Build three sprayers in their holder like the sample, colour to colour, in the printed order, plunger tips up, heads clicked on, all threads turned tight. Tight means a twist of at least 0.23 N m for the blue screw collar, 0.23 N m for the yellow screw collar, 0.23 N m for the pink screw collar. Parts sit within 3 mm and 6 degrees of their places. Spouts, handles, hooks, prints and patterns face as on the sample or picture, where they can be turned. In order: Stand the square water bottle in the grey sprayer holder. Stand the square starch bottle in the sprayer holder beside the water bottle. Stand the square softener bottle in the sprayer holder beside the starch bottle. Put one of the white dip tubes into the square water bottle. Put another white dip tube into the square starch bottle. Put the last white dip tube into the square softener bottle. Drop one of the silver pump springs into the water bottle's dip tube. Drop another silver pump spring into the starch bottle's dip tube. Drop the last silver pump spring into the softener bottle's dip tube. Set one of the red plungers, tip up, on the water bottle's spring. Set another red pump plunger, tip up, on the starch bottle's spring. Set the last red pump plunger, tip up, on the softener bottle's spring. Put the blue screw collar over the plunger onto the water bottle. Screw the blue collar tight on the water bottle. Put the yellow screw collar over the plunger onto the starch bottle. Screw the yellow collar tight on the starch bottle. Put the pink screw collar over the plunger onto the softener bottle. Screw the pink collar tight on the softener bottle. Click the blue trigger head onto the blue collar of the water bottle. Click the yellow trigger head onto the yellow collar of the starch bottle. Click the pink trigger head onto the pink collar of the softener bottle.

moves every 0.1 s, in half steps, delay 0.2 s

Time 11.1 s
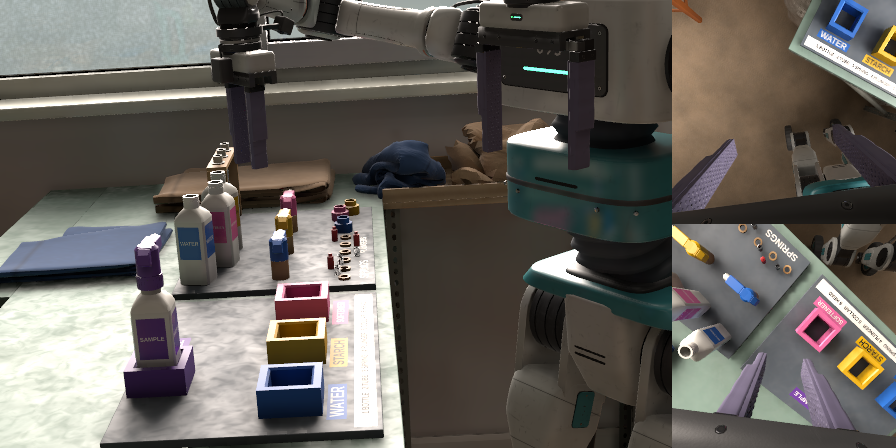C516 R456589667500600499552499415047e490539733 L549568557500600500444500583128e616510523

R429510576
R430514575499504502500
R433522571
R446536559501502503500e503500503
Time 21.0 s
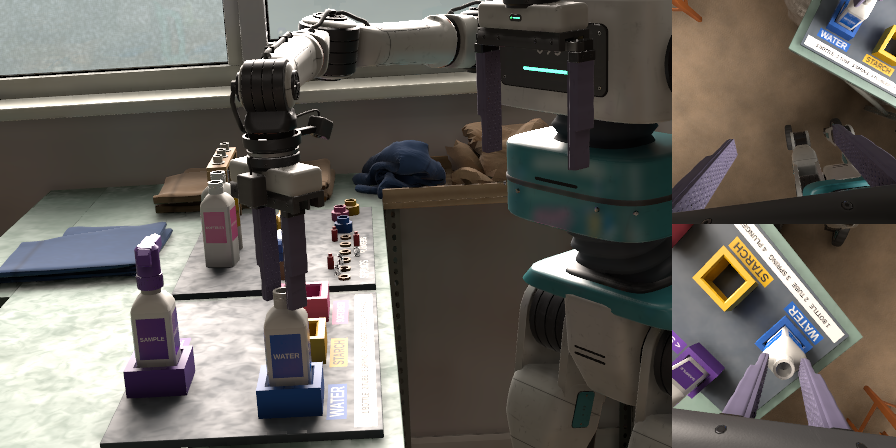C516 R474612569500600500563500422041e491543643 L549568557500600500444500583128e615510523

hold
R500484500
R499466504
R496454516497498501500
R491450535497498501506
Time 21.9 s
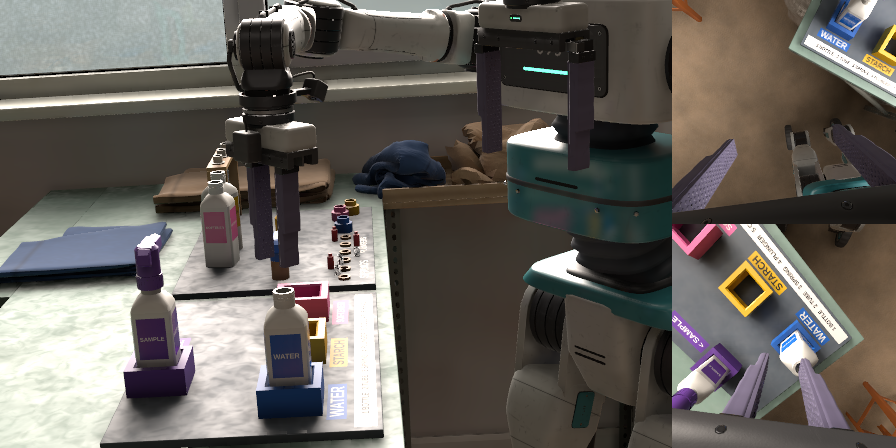C516 R471600580497600497563500423041e486536653 L549569557500600500444500583128e615510523

R477496604499498504500
R476496602497498503500
R475496604497500503500e494498611
R475496604499500504500e502498605
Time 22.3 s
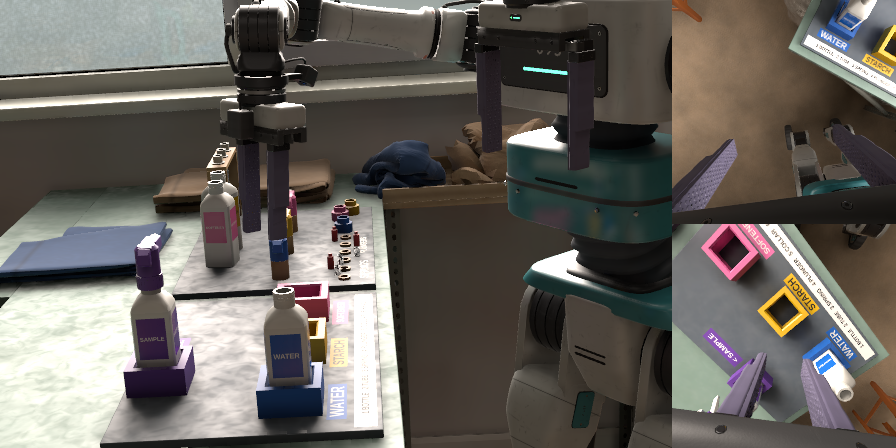C516 R466598603494600495564500423047e478534678 L549568557500600500444500583128e615510523

R477496602499500504500e509506603
R477496602499500504500e516510602
R475496604499500504500e523514600
R475496604497498503500e531514596
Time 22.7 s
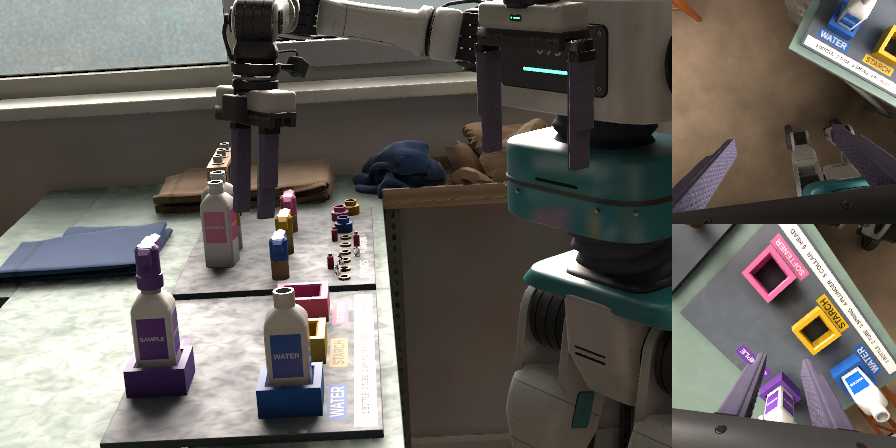C516 R461597626490599492564500423047e478535702 L549568557500600500444500583128e615510523

R475494604497498503500
R477494602499500504500
R476496602499500504500
R476496602497500503500
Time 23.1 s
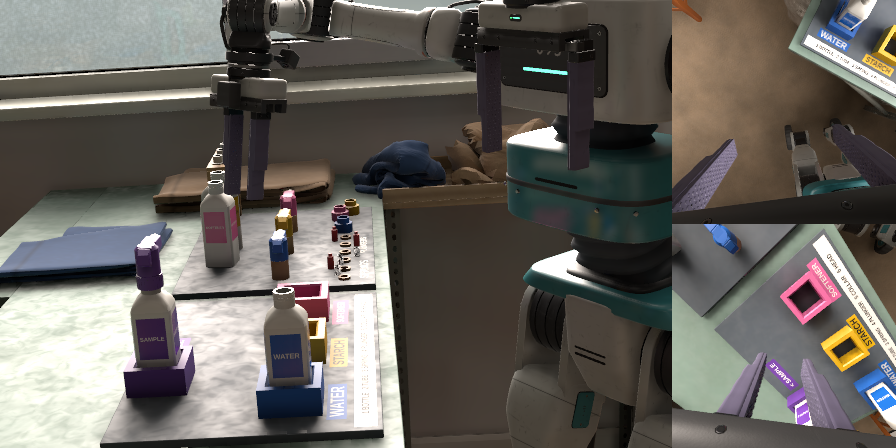C516 R456596646488599489565499424047e485538725 L549568557500600500444500583128e615510523

R475496604497500503500
R475494604498500506500
R476494602498500506500
R476494602498500506500
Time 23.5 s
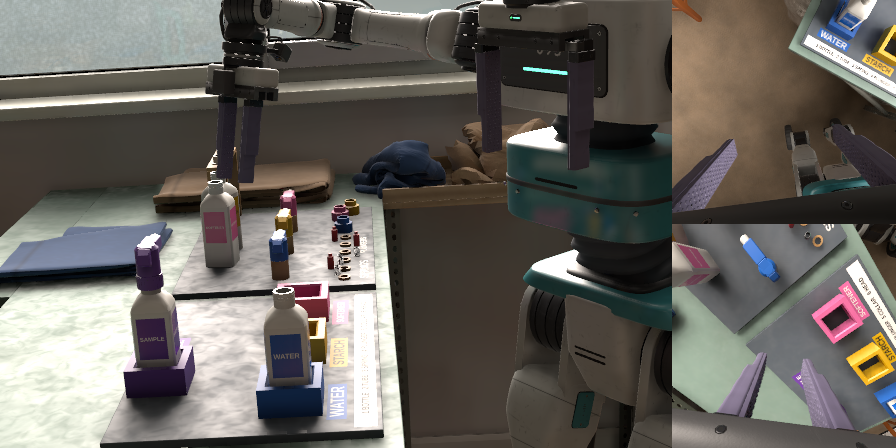C516 R450595671485598486565499424047e497544742 L549568557500600500444500583128e615510523

R475496604499500504500
R476496602497500503500
R476496602496500505500
R476496602498498506500e541524521
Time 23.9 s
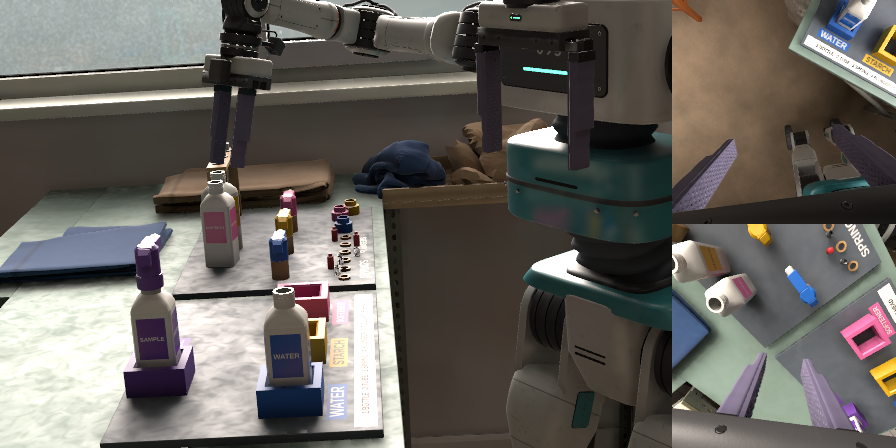C516 R446594691481597484565500424047e509550753 L549568557500600500444500583128e615510523

R476496602498498506500e532522516
R476496602499500504500e526516511
R477500604499500504500e520510509
R477506598496500505500e519512507
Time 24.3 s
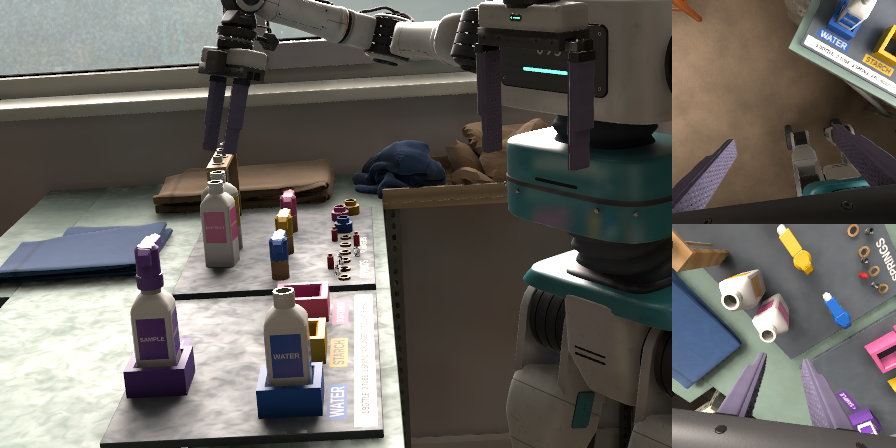C516 R440593717478595480566499425047e519555759 L549568557500600500444500583128e615510523

R481522580
R485536558499500504500
R491542531
R497536509
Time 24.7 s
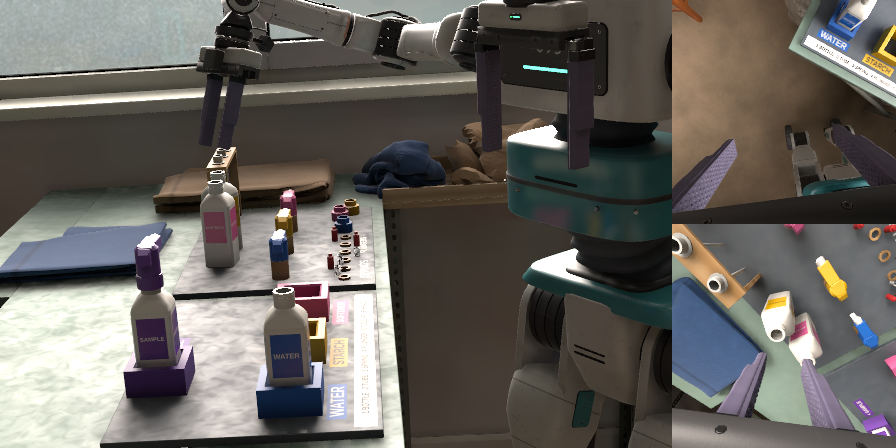C516 R436596737476594477566499425047e522557760 L549568557500600500444500583128e615510523

R500522500
hold
hold
hold
